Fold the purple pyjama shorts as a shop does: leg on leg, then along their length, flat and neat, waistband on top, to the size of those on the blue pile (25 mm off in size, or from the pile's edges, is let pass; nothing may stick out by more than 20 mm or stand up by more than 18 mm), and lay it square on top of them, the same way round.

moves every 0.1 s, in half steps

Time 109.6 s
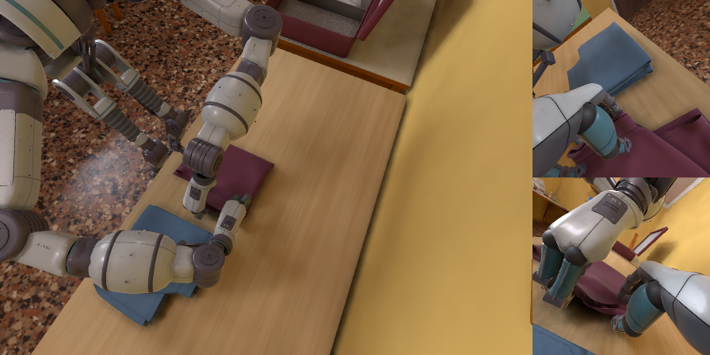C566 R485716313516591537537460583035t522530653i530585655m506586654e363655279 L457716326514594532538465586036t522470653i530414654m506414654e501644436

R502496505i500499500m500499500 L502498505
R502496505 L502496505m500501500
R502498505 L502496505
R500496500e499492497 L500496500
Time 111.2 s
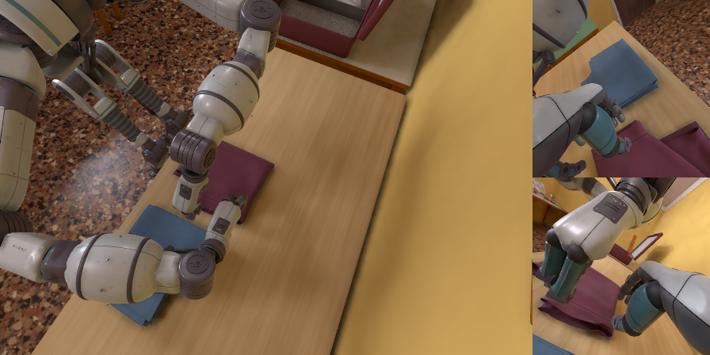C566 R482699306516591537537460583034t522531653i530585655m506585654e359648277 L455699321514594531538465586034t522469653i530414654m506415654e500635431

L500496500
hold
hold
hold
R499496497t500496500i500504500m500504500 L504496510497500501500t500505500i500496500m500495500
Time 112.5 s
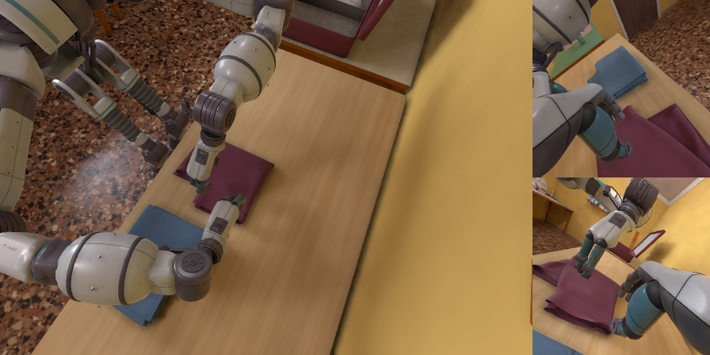C566 R481695304514593533539464585049t521523653i530593655m506593654e358645277 L462695339509598519540479589049t522477653i530408654m506407654e512638459

R477494508495500502500 L538498568488500508500
R463498515495500502500 L541500572486500507500e517518609
R454496522492500503500 L547504574486500507500
R443494532491500505500 L552508576486500507500
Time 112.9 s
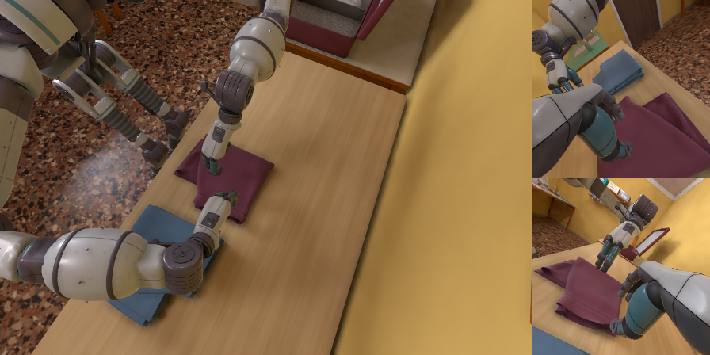C566 R474695306513595528539470587049t521523653i530593655m506593654e351642276 L471695355504600508541491591049t522477653i530408654m506407654e515642482

R437494541489500506500e442470499 L556512574486500507500
R439496546489500506500e445470501 L559514562486500507500
R445496548489498506500e452472501 L557518544486500507500
R449502554489498506500 L559520521486500507500
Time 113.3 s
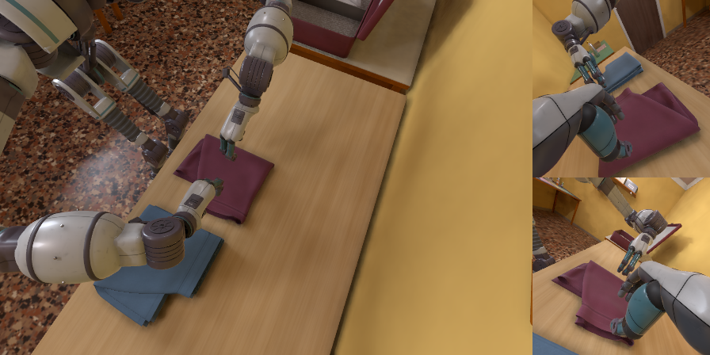C566 R462693315509598519540479589049t521523653i530593655m506593654e340636276 L482697367499600497541503591049t522477653i530408654m506407654e514648502

R451504560491500505500 L559524503489500506500
R453504569491500505500 L560526491491500505500
R459506576491500505500 L556530485492500503500
R468508580491500505500 L551530482493500501500e495520496
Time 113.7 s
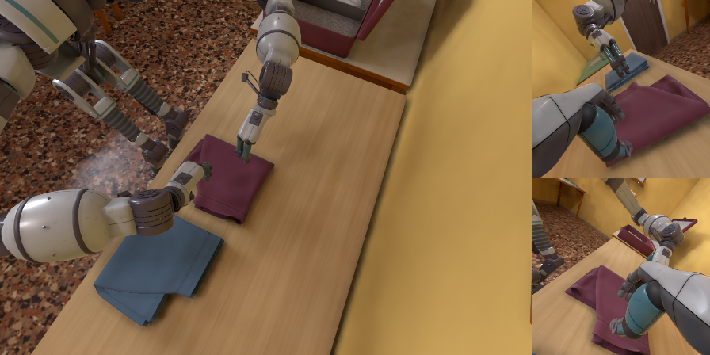C566 R452695328505599512541487590049t521523653i530593655m506593654e334634277 L494703366495599490541511591049t522477653i530408654m506407654e512655506

R479508580491500505500 L545526482493500501500e497514492
R493508577491498505500 L536520483e498512490
R506510574491498505500 L525514487497500501500
R514514575492500503500 L514508493
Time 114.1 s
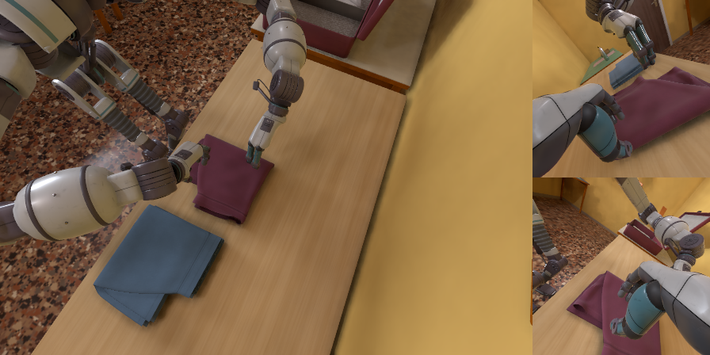C566 R450697343502600505541495591049t521523653i530593655m506593654e338635276 L501707362494599487541515590049t522477653i530408654m506407654e511657504

R517518577492500503500
R519518578492500503500e571520497
R522520577492500503500
R524520576492500503500
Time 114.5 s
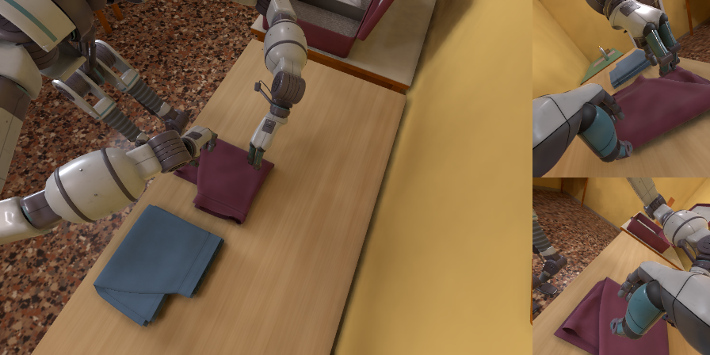C566 R454700359499600499541501591049t521523653i530593655m506593654e352640276 L502707362494599487541515590049t522477653i530408654m506407654e511658504

R525520574492500503500
R525520569492500503500
R523520564493500501500
R522518555495500502500
